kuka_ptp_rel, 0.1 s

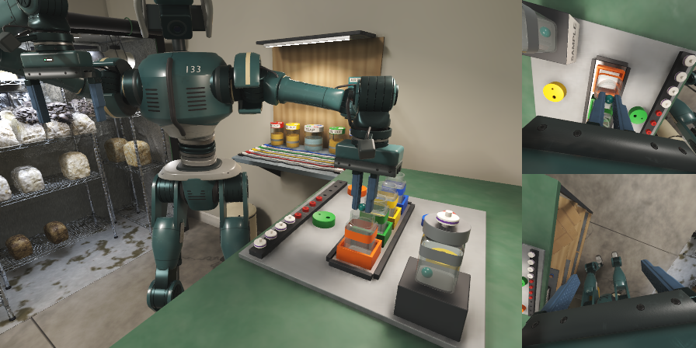R joints 115 36 -88 105 -66 100 -108, 398 -124 316, 0 0 -100, 0 -100 0, 110. L joints 56 70 -47 89 -101 100 -19, 450 461 137, 0 -1 -100, -55 -83 1, 15. Torso joints 438. Base. Camera 973 294 390, -94 -6 -34, -5 100 -3

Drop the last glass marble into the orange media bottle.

L: GRIP(11.6)
